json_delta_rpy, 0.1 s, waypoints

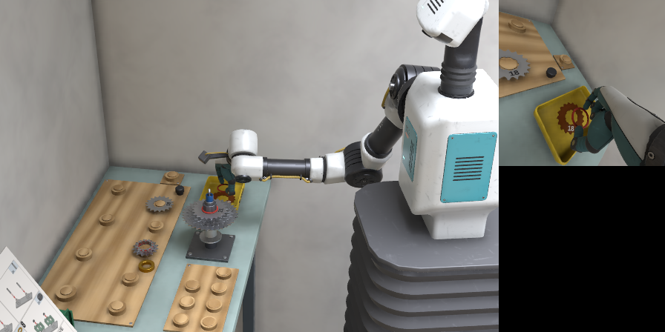R 428 -512 35, 0 0 -100, 29 -96 0, 23, tips 16 21 107, 17 72 108, 6 45 64, -10 41 58, -22 41 52. Base. Camera 495 1291 1208, -6 -85 -52, -100 7 0

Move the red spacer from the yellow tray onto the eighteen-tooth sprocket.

{"arm": {"position": {"x": 3.6, "y": 0.9, "z": 17.2}, "rotation": {"roll": -0.1, "pitch": 0.0, "yaw": 0.2}, "grip": 0.08, "thumb": {"thumb_x": -0.1, "thumb_y": 4.3, "thumb_z": -1.1}, "index": {"index_x": 0.1, "index_y": -5.0, "index_z": -1.3}, "middle": {"middle_x": 0.0, "middle_y": 0.1, "middle_z": 0.0}, "ring": {"ring_x": -0.2, "ring_y": 0.2, "ring_z": -0.1}, "little": {"little_x": 0.6, "little_y": -0.8, "little_z": 0.5}}, "base": {"forward": 0.2, "left": 0.0, "turn_left": 0.0}}
